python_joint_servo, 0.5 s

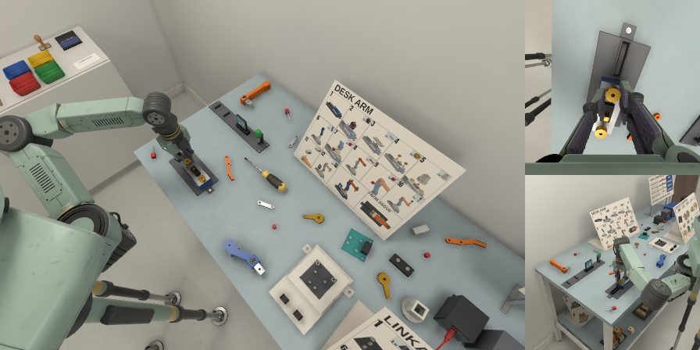R joints -63 111 73 128 63 89 -140, 569 -44 65, 0 0 -100, 95 -31 0, 23. Torso joints 590. Base. Camera 177 -476 795, 47 18 -86, 27 -96 -5
arm.servo_j([-1.098, 1.945, 1.276, 2.236, 1.094, 1.556, -2.447])
arm.gripper.move(0.023)
torso.move(0.590)
base.move(0.000, 0.000, 0.000)

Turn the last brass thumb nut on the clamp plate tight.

arm.servo_j([-1.081, 1.902, 1.256, 2.241, 1.123, 1.596, -2.274])
arm.gripper.move(0.000)
